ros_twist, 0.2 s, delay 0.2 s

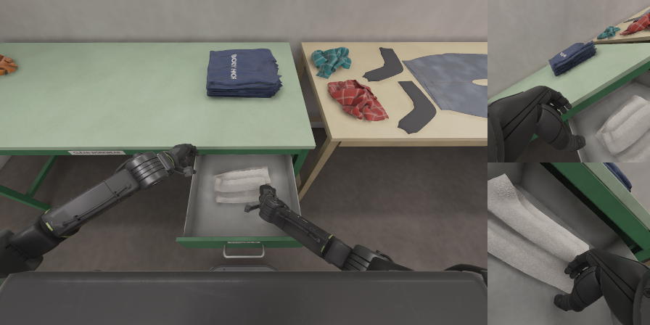R 443 -78 629, 7 5 -100, 99 -8 7, 38, tips 13 14 104, 18 64 105, 3 64 105, -11 66 103, -23 67 92. L 462 162 881, 14 -26 -96, -99 0 -14, 50, tips 13 -8 104, 18 -71 105, 3 -70 105, -10 -71 102, -22 -70 93. Base. Head 0 57. Camera 121 1 1412, 54 0 -84, 0 -100 0

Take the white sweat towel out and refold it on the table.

right_twist: {linear: {x: 0.019, y: -0.001, z: 0.004}, angular: {x: -0.02, y: -0.08, z: 0.00}}
right_gripper: {position: 0.029}
right_thumb: {thumb_x: 0.000, thumb_y: 0.010, thumb_z: 0.000}
right_index: {index_x: 0.000, index_y: -0.010, index_z: 0.000}
right_middle: {middle_x: 0.000, middle_y: -0.012, middle_z: 0.000}
right_ring: {ring_x: 0.000, ring_y: -0.015, ring_z: -0.002}
right_little: {little_x: 0.000, little_y: -0.013, little_z: 0.000}
left_twist: {linear: {x: 0.000, y: 0.000, z: 0.000}, angular: {x: 0.00, y: 0.00, z: 0.00}}
left_gripper: {position: 0.050}
left_thumb: {thumb_x: 0.000, thumb_y: 0.000, thumb_z: 0.000}
left_index: {index_x: 0.000, index_y: 0.000, index_z: 0.000}
left_middle: {middle_x: 0.000, middle_y: 0.000, middle_z: 0.000}
left_ring: {ring_x: 0.000, ring_y: 0.000, ring_z: 0.000}
left_little: {little_x: 0.000, little_y: 0.000, little_z: 0.000}
cmd_vel: {linear: {x: 0.000, y: 0.000}, angular: {z: 0.00}}
head: {pan: 0.00, tilt: 0.00}
